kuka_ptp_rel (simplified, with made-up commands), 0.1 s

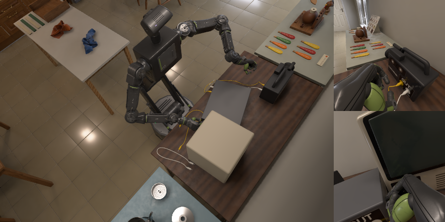R joints 12 42 -47 103 -13 -15 116, 478 -91 72, 29 81 -51, 96 -25 15, 0, tips 21 44 80, 17 51 126, 6 44 75, -10 41 66, -22 39 60. L joints 58 67 -74 111 21 -79 145, 539 395 184, 61 -12 -78, -19 -98 0, 9, tips 17 -30 106, 18 -64 108, 7 -43 73, -10 -41 65, -21 -39 58. Torso joints 468. Base. Camera 893 -639 1501, -42 27 -87, 73 67 -14

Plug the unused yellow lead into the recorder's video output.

R: PTP_REL {A1 -0.61, A2 -0.48, A3 0.12, A4 0.63, A5 -0.46, A6 -0.68, A7 -0.26}
R: SET_index({index_x -0.6, index_y -1.2, index_z -0.4})
L: PTP_REL {A1 -0.05, A2 0.87, A3 0.05, A4 4.22, A5 0.52, A6 -1.30, A7 -0.54}
L: GRIP(11.2)
L: SET_thumb({thumb_x 0.0, thumb_y 1.4, thumb_z 0.0})
L: SET_index({index_x -0.3, index_y -1.3, index_z 0.0})
SET_base({forward 0.1, left -0.3, turn_left -0.05})
